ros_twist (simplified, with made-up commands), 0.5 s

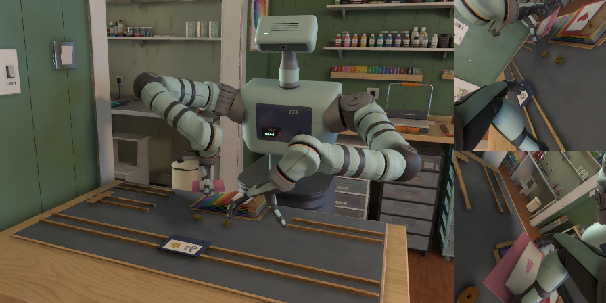R 382 -158 869, -6 6 -100, -90 -44 3, 81, tips 12 -24 95, 18 97 99, 3 98 100. L 567 65 872, 8 -1 -100, -1 100 -2, 81, tips 13 26 94, 18 -104 95, 3 -105 96. Base. Camera 1412 341 1267, -89 -38 -24, -39 92 2

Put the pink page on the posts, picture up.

right_twist: {linear: {x: -0.115, y: 0.099, z: -0.007}, angular: {x: -0.01, y: 0.00, z: -0.54}}
right_gripper: {position: 0.081}
right_thumb: {thumb_x: 0.000, thumb_y: 0.000, thumb_z: 0.000}
right_index: {index_x: 0.000, index_y: 0.000, index_z: 0.000}
right_middle: {middle_x: 0.000, middle_y: 0.000, middle_z: 0.000}
left_twist: {linear: {x: 0.000, y: 0.000, z: 0.000}, angular: {x: 0.00, y: 0.00, z: 0.00}}
left_gripper: {position: 0.081}
left_thumb: {thumb_x: 0.000, thumb_y: 0.000, thumb_z: 0.000}
left_index: {index_x: 0.000, index_y: 0.000, index_z: 0.000}
left_middle: {middle_x: 0.000, middle_y: 0.000, middle_z: 0.000}
cmd_vel: {linear: {x: 0.000, y: 0.000}, angular: {z: 0.000}}
